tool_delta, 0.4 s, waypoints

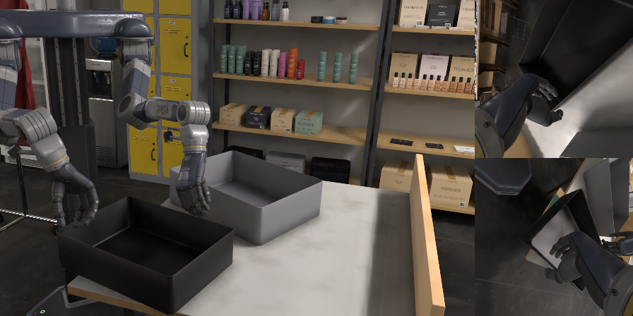R -377 513 984, 9 85 -52, 46 42 78, 32, tips 15 23 125, 21 69 125, 4 70 126, -12 71 121, -27 72 109. L -76 514 1100, 45 89 10, 48 -34 81, 31, tips 15 -24 124, 21 -70 126, 4 -70 125, -12 -70 121, -28 -72 109. Camera 654, 1 33 94, 100 -3 0

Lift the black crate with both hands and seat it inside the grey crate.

R520526556500501501499t500500500i500500500m500500499r499499501l500500501 L519478556500499500499t500500500m500501500r500500500l501501500
